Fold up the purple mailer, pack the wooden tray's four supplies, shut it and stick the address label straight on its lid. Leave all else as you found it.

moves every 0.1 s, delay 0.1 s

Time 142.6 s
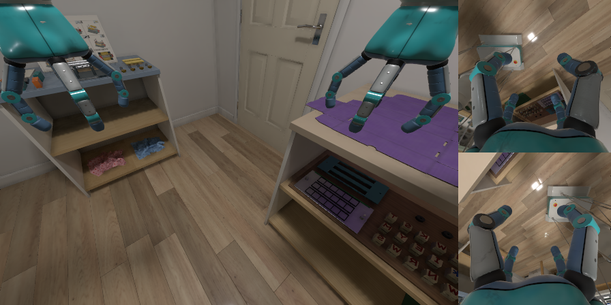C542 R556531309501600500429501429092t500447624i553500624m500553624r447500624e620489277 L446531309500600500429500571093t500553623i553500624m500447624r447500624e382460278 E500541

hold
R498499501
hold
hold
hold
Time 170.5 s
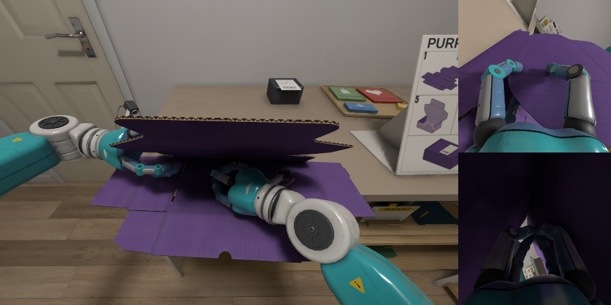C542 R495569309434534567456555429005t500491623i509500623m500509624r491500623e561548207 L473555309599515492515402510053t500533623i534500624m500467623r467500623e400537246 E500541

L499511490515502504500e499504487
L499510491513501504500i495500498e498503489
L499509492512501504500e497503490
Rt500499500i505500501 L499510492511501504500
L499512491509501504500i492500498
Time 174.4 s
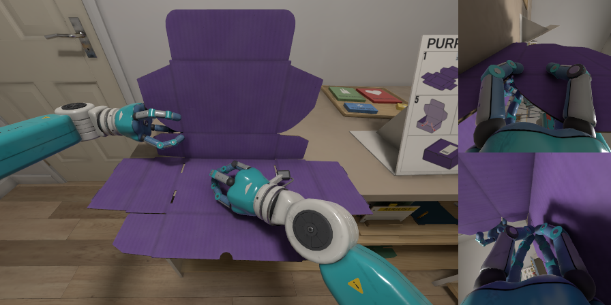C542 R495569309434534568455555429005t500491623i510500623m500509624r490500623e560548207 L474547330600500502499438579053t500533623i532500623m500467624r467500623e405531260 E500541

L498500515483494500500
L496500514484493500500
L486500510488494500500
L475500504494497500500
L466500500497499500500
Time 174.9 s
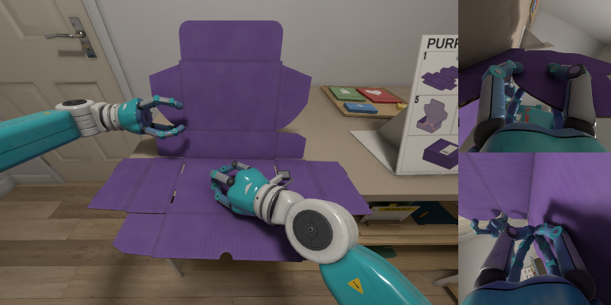C542 R495569309434534568455555429005t500491623i509500623m500509624r490500623e560548207 L471547337599502512490463592053t500533623i533500624m500467624r467500623e404529262 E500541

L463500498
L461499497i501500500
L463499497
L477499498
hold
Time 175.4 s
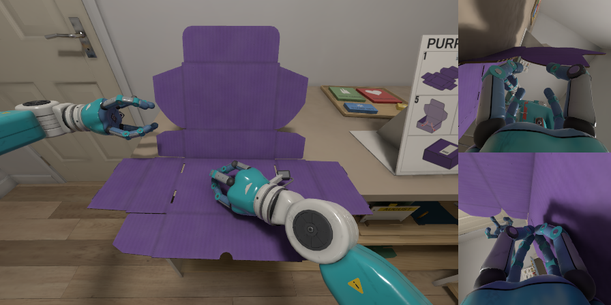C542 R495569309434534568455555429005t500491623i509500623m500509624r490500623e561548207 L452547336599502512489465593053t500533623i533500624m500467624r467500623e396526260 E500541

hold
hold
hold
hold
L501500501
hold
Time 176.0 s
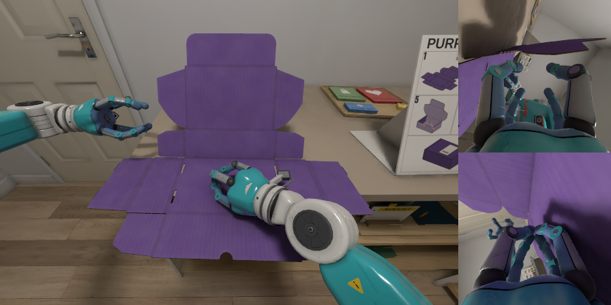C542 R495569309434534568455555429005t500491623i509500623m500509624r490500623e561548207 L450547335599502512489465593053t500533623i533500624m500467624r467500623e395526259 E500541

hold
hold
L491501487492497508500e481502478
R499505500 L483502471485494515500
R500499499 L483502460481493519500
R502492500499499502500t500497500i510500502m500503499r497500499 L492502458480493519500
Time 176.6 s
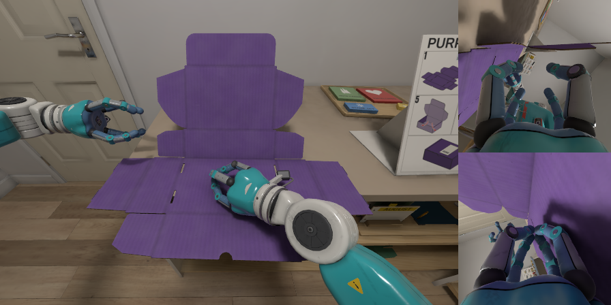C542 R495569309434534568455555429005t500491623i509500623m500509624r490500623e560548207 L447548330598515516489474596053t500533623i533500624m500467624r467500623e387526251 E500541

R508488500495499501500t500488501i518500501m500512500r489500500 L500502457481493519500
R513487499489497500500t500480500i519500499m500520500r480500500 L503502456481493519500
R518491498481495498500t500480500i516500498m500521500r479500500e505502514 L503502456480493519500
R523495500475493496500i509500499r485500500 L504503457480493519500
R526497500473493496500 L505503458480493519500e484470501
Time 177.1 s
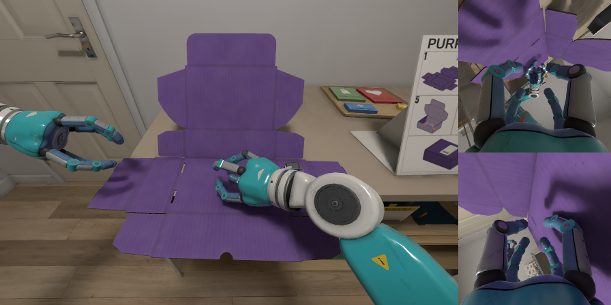C542 R500565309432545558459542419038t500473623i530500624m500525623r475500623e561549209 L446551307583554515479504598053t500533623i533500624m500467624r467500623e367511236 E500541

R525496499472493496500i501500500 L506503457480493518500
R525497498472492496500t500499500 L508504457483493516500
R524498499472492495500 L511506459487494513500
R519498501475496493500 L519510461497495505500
R512497503479501490500e513491537 L527513461507495497500
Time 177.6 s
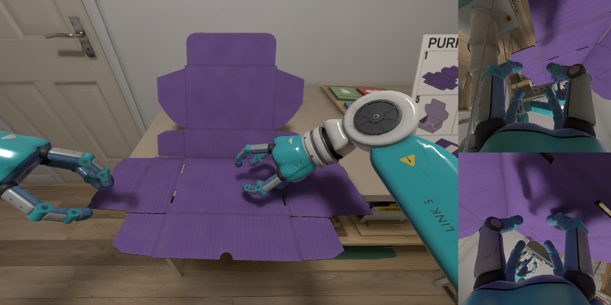C542 R513565307432571518473499404052t500467623i533500623m500533623r467500623e568548230 L449555284561579503463525589053t500533623i533500624m500467624r467500623e361500237 E500541

R501497505484507485500e517489536 L533514459513496493500
R493498507490513480500e515487537 L535514462514496492500
R488498509493515477500e509484539 L537516469514496492500
R487498509493516477500e502479544 L539519475515496492500e535548443
R487498510493516477500e496474546 L542523484515497492500e548549439
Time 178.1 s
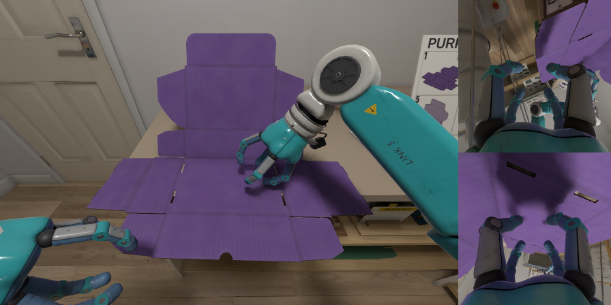C542 R514565310458590506455484412052t500467623i533500623m500533623r467500623e574542250 L466562265568570523457512589053t500533623i533500624m500467624r467500623e367517218 E500541

R488499510493516478500e489471545 L540526495514496493500e554542446
R489500510494515479500e484469541 L526521507509497495500e542528469
R490503510495513482500e482471533 L509513514e522514493
R494508510497508490500e489479522 L501506511
R498512509498502497500e498487513 L500502504t500500501
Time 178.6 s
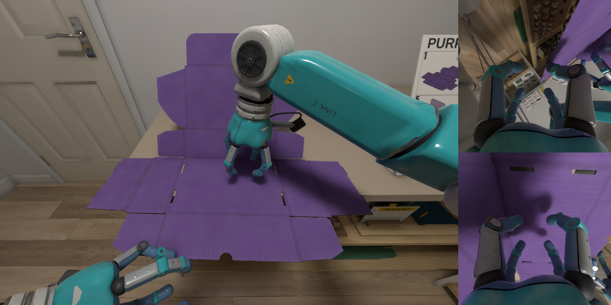C542 R509566316499600501428500431052t500467623i533500623m500533623r467500623e567525274 L482573266572557539452500588053t500533623i533500624m500467624r467500623e389535198 E500541

R501512505e503493507
R500511502500500500500e503497503
R500511500e503499501 L499499500
R500509500e503499501
R500506499e502499500 Lt500501500
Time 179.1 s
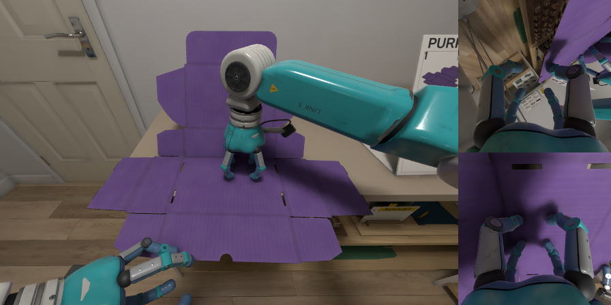C542 R509572318501600500427500431052t500467623i533500623m500533623r467500623e568523276 L482574266572557539452500588053t500533623i533500624m500467624r467500623e389535198 E500541

hold
hold
Rr499500501
L500499502
R500507499m500501501 L500498511
R500509499r498500501 L501497522t500501500
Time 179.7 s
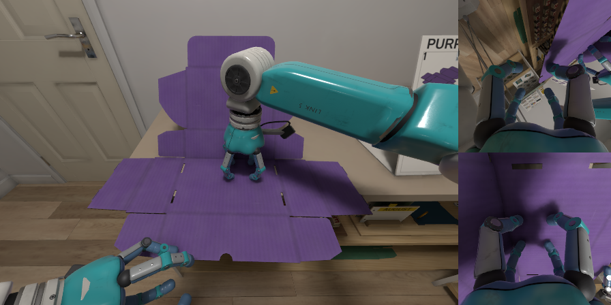C542 R509572319501600500427501431052t500467623i534500623m500533623r468500623e568522277 L482574267572557539452500588053t500533623i533500624m500467624r467500623e389535199 E500541

R500510499i499500501 L501493525
L500488521500501501500
L500481514499505501500
L499475508499509502500
L498472509499513503500e481487542
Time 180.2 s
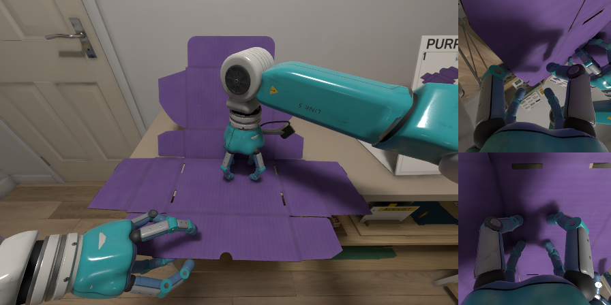C542 R509572319500600500427500431052t500467623i534500623m500533623r468500623e568522277 L482569276573558537455500589053t500533623i534500624m500467624r467500623e388537209 E500541

L498473513499515503500i498500499e480483551
Ri499500501r498500501 L499474518499516503500i495500499
L501477522499516505500
R502510497m500503501 L503482526499512508500i493500499
L504488529499507510500i493500499
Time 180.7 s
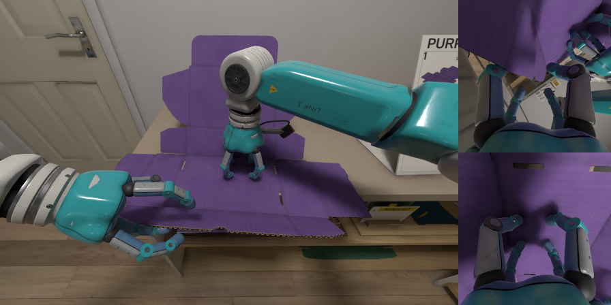C542 R509572319500600501427501432052t500466623i532500623m500532623r467500623e568522277 L482557282576563515480501598053t500533623i537500624m500467624r467500623e381529234 E500541

Rt500501500 L504493530499504511500i493500499
L504498530499503511500i495500499
Ri501500501m500504501r498500501 L503503529500502508500
Rm500504502r498500502 L502507526
Rt500502500i502500502 L501508520i499500500
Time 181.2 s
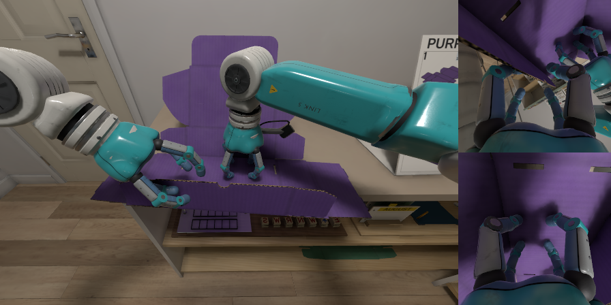C542 R508572319500600501427501432052t500466623i532500623m500532623r467500623e568522277 L483554295564576508488501599053t500533623i530500622m500467624r467500623e388524254 E500541

Rm500505502 L501508514i501500501
L501507511501501500500i502500501
Rt500499500 L500507510i503500501
Rt500499500i503500501r499500501 L500505507i504500501
Rm500506501 L500501503
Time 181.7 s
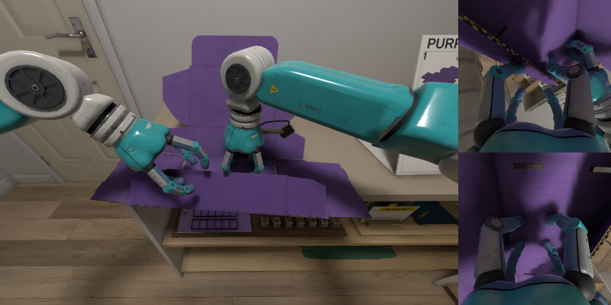C542 R509572319500600501427500432050t500468623i532500623m500532623r467500623e568522277 L484558302564577507489500599053t500533623i529500622m500467624r467500623e390524257 E500541

L500494492i505500502
Ri504500502 L499487480500499499500i506500502
Rm500506501 L498488471500498496500i506500502e485501481
Rm500506501 L497492468501498492500i506500501
Rm500506501 L496499466502498489500
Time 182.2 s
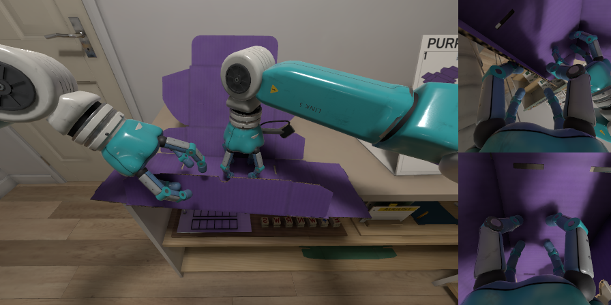C542 R508572319500600501427500432052t500467623i532500623m500532623r467500623e568522277 L483555295565575508487500599053t500533623i533500624m500467624r467500623e387524254 E500541

Ri505500502m500506501 L494503466502497487500
L484493470501497490500i498500500
L474480475i497500499
L479482485
Ri506500502
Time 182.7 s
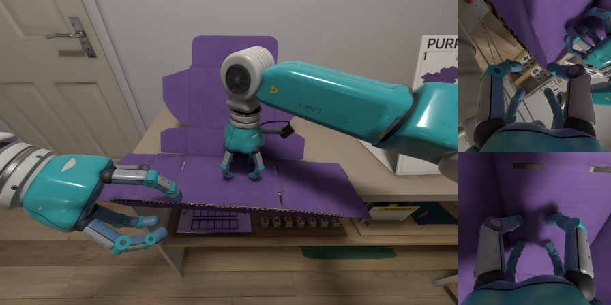C542 R509572319500600501427500432053t500467623i532500623m500534623r467500623e568522277 L476551279576563514483500598053t500533623i535500624m500467624r467500623e375523233 E500541

hold
hold
R502508497r499500501 L480497505507506502500
R502507497i507500502 L460494509514511503500
R502506497m500504501 L452494511517513504500
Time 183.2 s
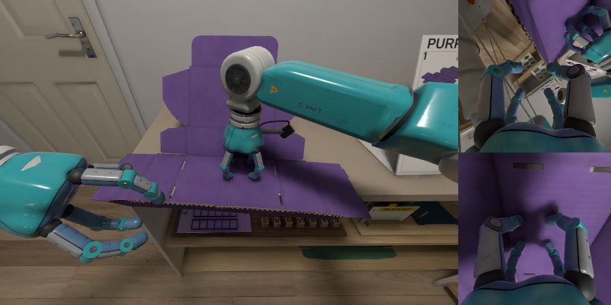C542 R508572319500600500427500432054t500467623i532500623m500535623r467500623e568522277 L469548279576564513489493599053t500533623i533500623m500467624r467500623e366513230 E500541

Rm500503501 L454494512517514504500
L456495517518514504500
Ri508500502m500502501 L459497523518514504500
Rr499500500 L466499531518514504500
L475501538517514504500
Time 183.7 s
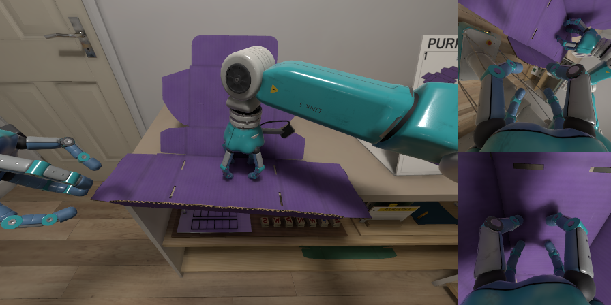C542 R509572319500600501427500432054t500467623i532500623m500535623r467500623e568522277 L447547286575565515512465593053t500533623i533500623m500467624r467500623e358498227 E500541

Rm500501501 L484504543517514504500
L492505545518514504500
Ri509500502m500500501 L497507546518514504500
Rr500500501 L500508547518514504500
L504510546517514505500
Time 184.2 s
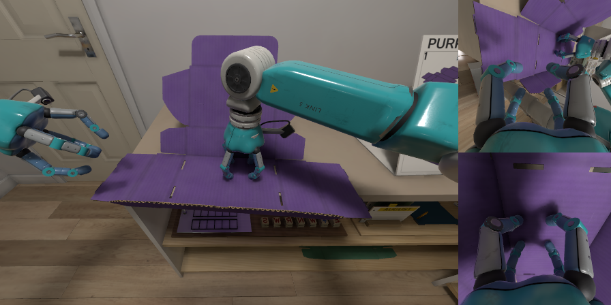C542 R509572319500600500427500431054t500467623i532500623m500535623r466500623e568522277 L439549309574565517537439571053t500533623i533500623m500467624r467500623e364505237 E500541

L507513544517513505500
Ri509500501m500499500 L512516542518513504500
Rr500500499 L516518539518514504500
Rr500500499 L520520536518514505500
Rm500498500 L521521532517512505500
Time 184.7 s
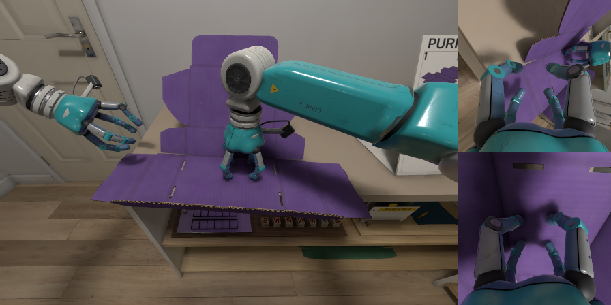C542 R509572319500600500427500431054t500467623i534500623m500535624r467500623e568522277 L444557332574564519555425537053t500533623i533500623m500467624r467500623e378514255 E500541

L514518518510507503500
L504514505
L500512499501500500500
Rm500497500 L500512497
Ri506500502 L499507493
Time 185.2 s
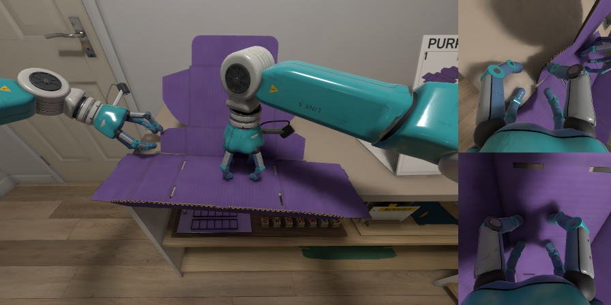C542 R509572319500600500427500431054t500467623i534500623m500534623r467500623e568522277 L450567341574564521562423518053t500533623i533500623m500467623r467500623e389518262 E500541

R502506498 L500505488
Rm500497500 L500504485m500493501
L499503484m500491501
L499502484m500489502
Ri505500501 L499502485m500488502
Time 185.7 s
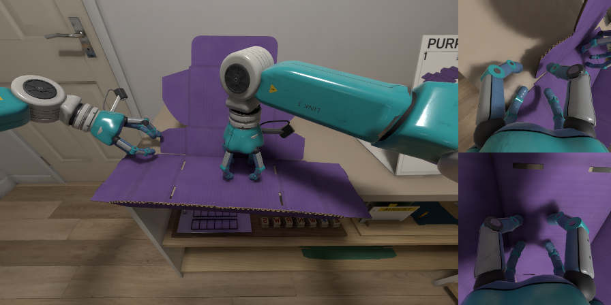C542 R509572319500600500427500431051t500467623i535500623m500532623r467500622e568522277 L449568336574564522562423517047t500533623i533500623m500474622r467500623e385519257 E500541

Ri504500502r500500501 L498498491m500486502
Ri503500502 L497493496m500486501
Ri502500502m500501501 L496489500499500500500m500487501
Ri501500502 L496489502
Ri500500501m500502500r499500501 L498491502m500499500
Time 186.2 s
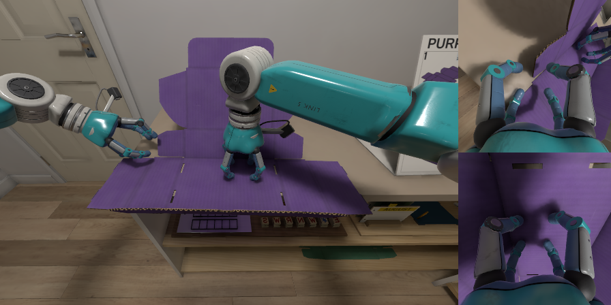C542 R509572319501600500427500431050t500467623i537500623m500531623r468500623e568522277 L448565333573565521562424517058t500533623i533500623m500462624r467500623e382518256 E500541

Lm500506500
Ri499500501m500503500 Lm500507499
Ri498500501m500502500 Lm500506499
Rm500501500r498500501
Ri497500501
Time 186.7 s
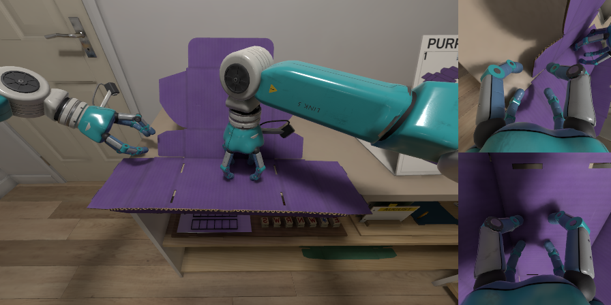C542 R509572319501600500427500431053t500467623i536500624m500533623r467500623e568522277 L448563334574564521562424517054t500533623i533500623m500466623r467500623e382517256 E500541

L501500501496498499500t500499500i499500500m500501500r502500499
Ri496500501 L502500503489496497500t500490497i486500496m500513496r515500495
Ri496500500 L503500504485494496500t500497500i497500500m500503500r503500500
Ri495500500 L503499504483494496500t500492498i488500497m500512497r511500497
L503500503483494497500t500502501i504500502m500497502r495500502
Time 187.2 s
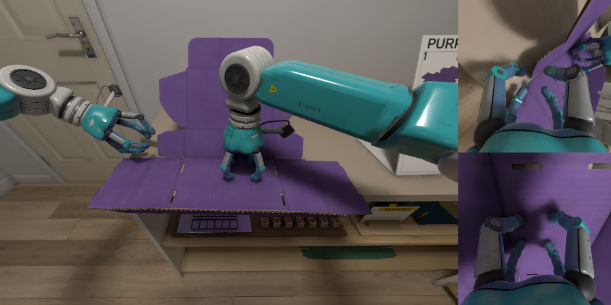C542 R509572319501600500427500431053t500467623i536500624m500533623r467500623e568522277 L449564335575564515557425534042t500528622i527500622m500473622r474500622e384517259 E500541

Ri494500500 L503500504483494497500t500502501
L503500504483493496500
Ri493500500 L502500504483493496500
L502500503483493496500
Ri492500500 L503500503483494497500
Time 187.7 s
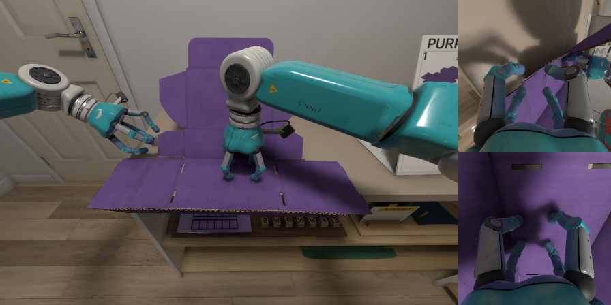C542 R509572319501600500427500431053t500467623i536500624m500533623r467500623e568522277 L450564337579561502545439565046t500529623i530500623m500470623r471500623e390515267 E500541

Ri492500499 L503500504483494497500
L503500504483494496500
Ri491500499 L502500504483493496500
L503500504484493496500
L503500503484493496500
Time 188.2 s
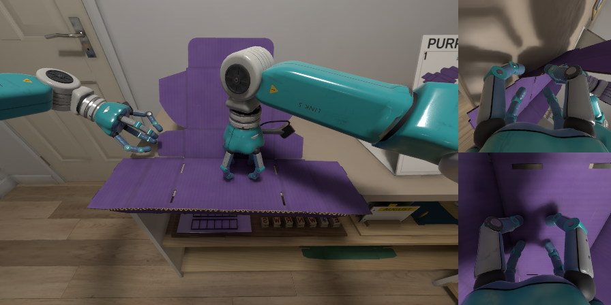C542 R509572319500600500427500431053t500467623i530500623m500533623r467500623e568522277 L452564338583555494534458584046t500530623i530500623m500470623r470500623e396514272 E500541

Ri497500500 L503500503483494496500
Ri499500500 L502500503483494497500
Ri500500501 L502500504483494497500
Ri501500500r498500501 L509500501487496496500
Rt500499500i502500500 L521501497494501496500
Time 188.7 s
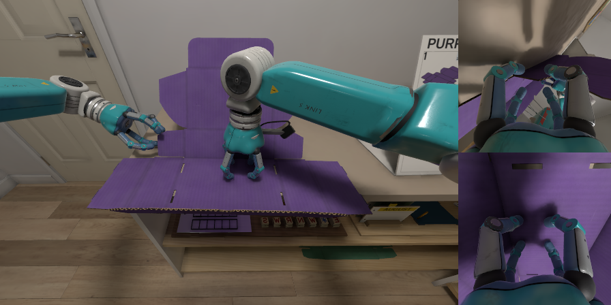C542 R509572319500600500427500431053t500467623i529500623m500533623r467500623e568522277 L454565339588546487522484596046t500530623i530500623m500470623r470500623e405512279 E500541

Ri503500500 L528501494498504495500
Ri503500501m500500501r497500502 L530501493500506495500
Ri504500501 L530501493501506495500
Rt500499501i504500501 L528501493501505496500
Ri505500501 L521502493504504497500
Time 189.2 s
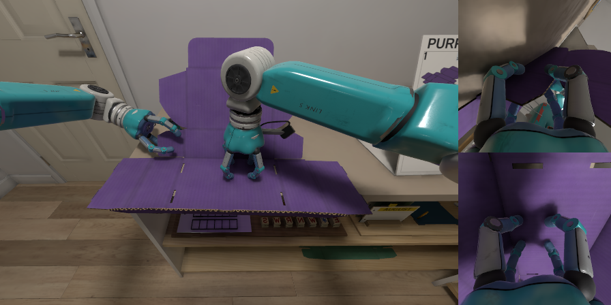C542 R509572319500600500427500431053t500467623i530500623m500533623r468500623e568522277 L469565336590537479528485595046t500530623i530500623m500470623r470500623e417513282 E500541

Ri505500501 L510501493511502498500
Ri505500501r496500501 L502500493515501499500
Ri505500501 L499500493516500500500
L500500494517500499500
Rr495500501 L500500494517500499500
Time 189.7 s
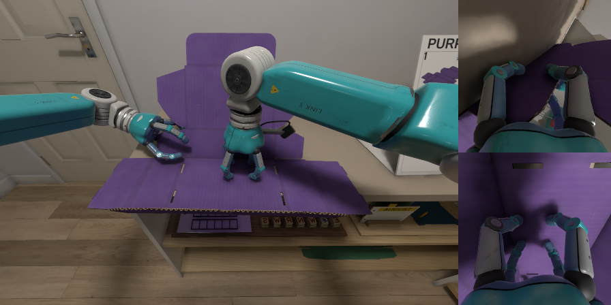C542 R509572319500600500427500431053t500467623i532500623m500533623r468500623e568522277 L472566333591540485530463588047t500530623i529500623m500470623r470500623e409519275 E500541

L500499494517500499500
Ri504500501 L501499494517501499500
L501500494517501500500
L500500494517500500500t500499500
Ri504500501r494500501 L500500494517500499500
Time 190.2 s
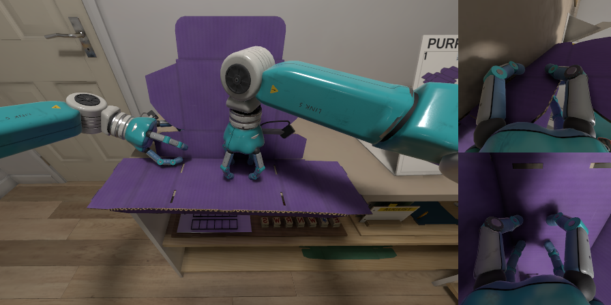C542 R509572319500600500427500431053t500467623i533500623m500533623r468500623e568522277 L472566330591542498530437571047t500531623i530500623m500470623r470500623e401524266 E500541

Rt500499500 L500500494516500499500
L500502495512500500500
L500504497506500500500t500498499
L500508499
L501510499t500497499m500496501
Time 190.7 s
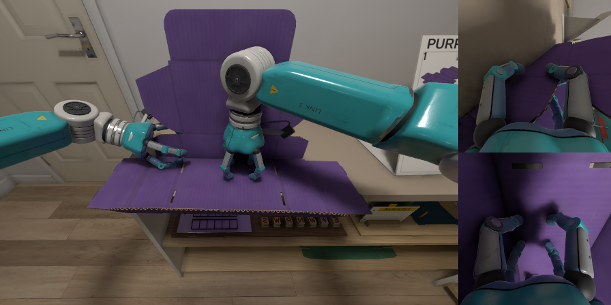C542 R509572319500600500427500431053t500467623i533500623m500533623r467500623e568522277 L472567328591540507529423557043t500532623i530500623m500475622r470500623e397527259 E500541

L501510499m500493502
Lt500496499m500490502
L501509499t500495499m500488503
Lm500487503
Lm500485503
L501509499503501499500t500495499m500484503
Ri505500501m500501500 L501508498507501499500m500482503
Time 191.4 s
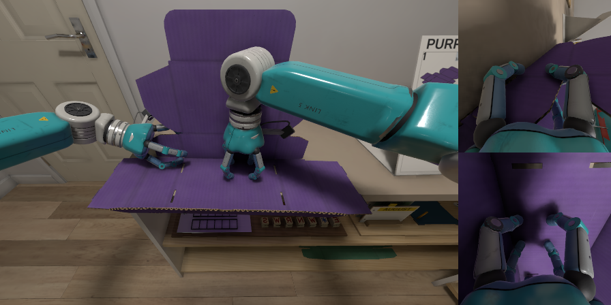C542 R509572319500600500427500431053t500467623i533500623m500533623r467500623e568522277 L472567329591541507530424557041t500531623i530500623m500477622r470500623e397527260 E500541

R501502498 L501508497508501499500t500494499m500481503
R501495498e506495505 Lm500479503
R504484497499500501500i504500501e513492508 Lm500478503
R508471496500500504500i499500500r498500500 Lm500476503
R514463494500500506500t500501500i497500500r499500500e528493504 Lm500475503
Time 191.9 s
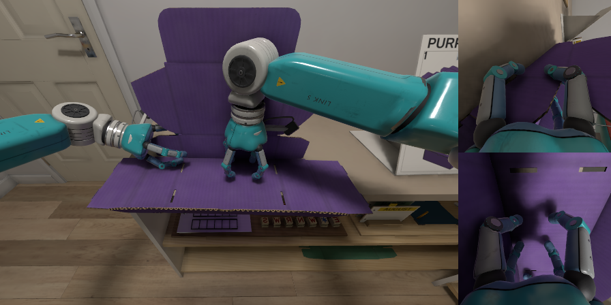C542 R510566317498600501427499431054t500466623i537500624m500533623r463500624e573520279 L472566328591540509530420552038t500528623i530500623m500477622r470500623e397528258 E500541

R521459492500500507500i496500499r503500499e536489504 Lm500474503
R529460492500500508500r504500499e542490501 Lt500498499m500473502
R535466492499500509500e549488497 Lm500472502
R542476494499500509500e552489490 Lt500499499m500471502
R547485496500500508500e551494481 Lm500470502
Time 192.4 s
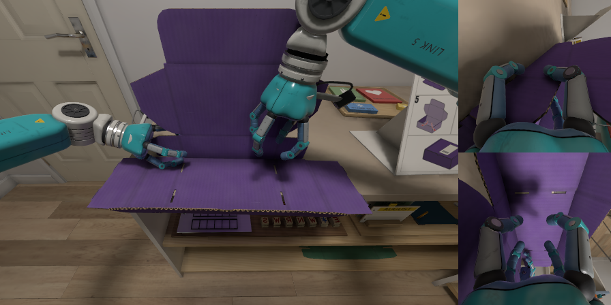C542 R524549313485599501428490431053t500467623i534500623m500534623r466500623e591516280 L472566328591540509530419551039t500528623i530500623m500476622r470500623e397528258 E500541

R550492498500500508500r501500500e549499474 Lt500500499m500469501
R551493501500500509500 Lt500501500m500469501
R552493503500499509500 Lm500468501
R551492503500499508500 Lm500467501
R544497509500500507500 Lt500501500
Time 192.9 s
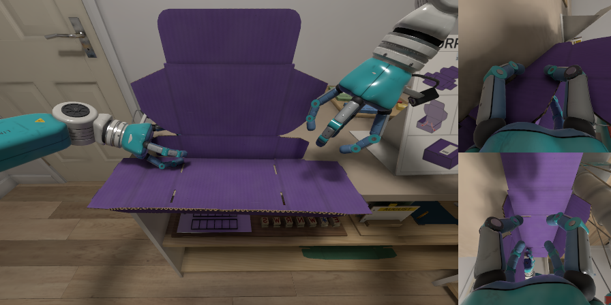C542 R550544312469595501431478431053t500467623i533500623m500534623r467500623e617513267 L472566328591540509530419551041t500528622i530500623m500474623r470500623e397528258 E500541

R532505519500501505500 Lt500501501m500466500
R519516527499500503500 Lt500501501m500466500
R508527532 Lt500501501m500466500
R500537529 Lm500466499
R497544519 Lm500465499
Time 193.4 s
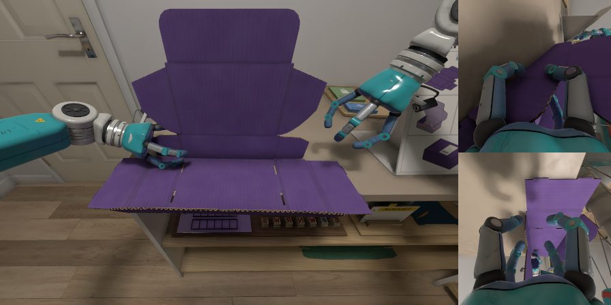C542 R562552325462593500433473431053t500467623i533500623m500534623r467500623e622512263 L472566328591540509530419551044t500530623i530500623m500473623r470500623e397528258 E500541

R498536510
R499518504 Lm500465499
R499504501 Lm500465499
hold
Lt500500499
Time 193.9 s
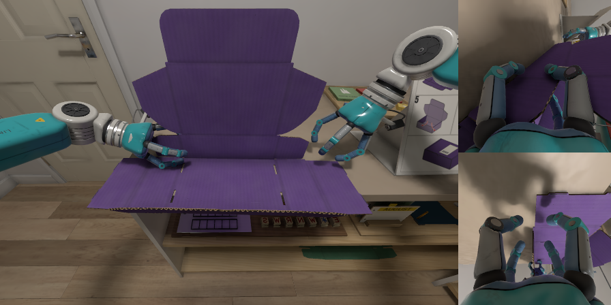C542 R562564328462593500433473431053t500467623i533500623m500534623r467500623e616516264 L473566328591540510530419551045t500530624i530500623m500472623r470500623e397528258 E500541

Lm500464498
R500499501
R500499502
Lm500464498
hold
R499500501
hold
R497499501 Lt500500501
R487499499 L499510497
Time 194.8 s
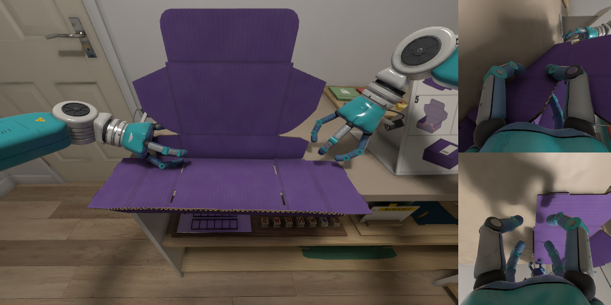C542 R561564329462593500433473431053t500467623i533500623m500534623r467500623e616516265 L473566329591540510530419551046t500530623i530500623m500471623r470500623e397528258 E500541

R477499495 L499508497t500499501
R478498488501500499500 Lt500499500m500464498
R484498482501500498500e500508491 L498509496
R490498476501501497500 Lm500467499
R490498473502501496500
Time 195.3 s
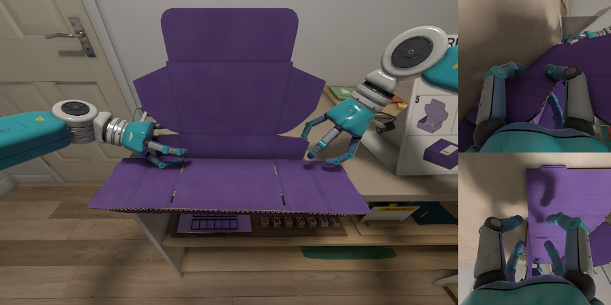C542 R553564324464593501432475431053t500467623i533500623m500534623r467500623e614518264 L473565329591539510530419551048t500529624i530500623m500468624r470500623e397528258 E500541

R487498473502500495500 Lm500469499
R481498476501500495500 Lm500470498
R476498481501500495500 Lm500472498
R473498487502500495500
R470498494504500496500 Lm500473499
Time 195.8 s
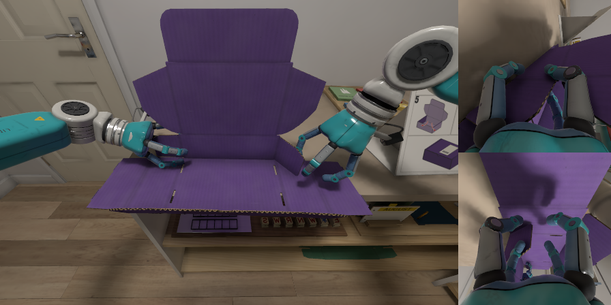C542 R545563311472596505430483431053t500467623i533500623m500534623r467500623e614521260 L473565329591539510529419550050t500529623i530500623m500467624r470500623e397528258 E500541

R469499500505501496500 Lm500474499
R470499506505501496500
R473499511505500496500 Lm500475499
R478500514504500496500 Lm500475499
R483500514 Lt500500499m500476499
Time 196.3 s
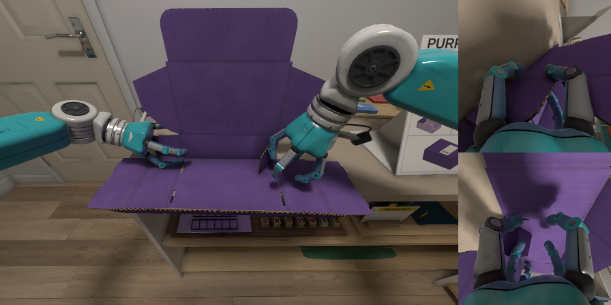C542 R531563312480597513428494431053t500467623i533500623m500534623r468500623e602524267 L473565329591539510529419550049t500530623i530500623m500468624r470500623e397528258 E500541

R491499510501500499500
R497497503 Lm500476500
R501487499r498500500 Lm500476500
R503475497 Lm500477500
R504469496 Lt500499500
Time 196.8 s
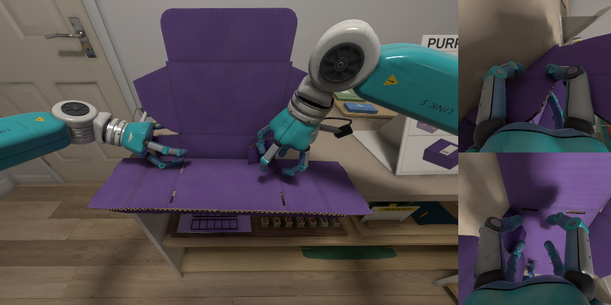C542 R526561315482597516428497431053t500467623i533500623m500534623r468500623e597522271 L473565328591539510530419551048t500531623i530500623m500469624r470500623e397528258 E500541

R503471496
R502482498 Lm500477501
R501493499r501500500
Lm500477501
R499499500 Lt500498500m500477501
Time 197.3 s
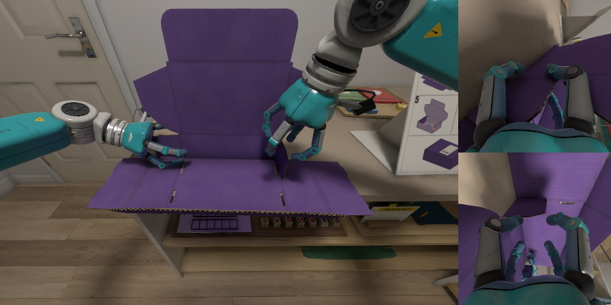C542 R528550314482597516428498431053t500467623i533500623m500534623r466500623e599519273 L473565328591539510530419551048t500531623i530500623m500470624r470500623e397528258 E500541

hold
Lm500478501
Lt500498500
R509498497500500501500
R528496489502500502500 Lm500478500
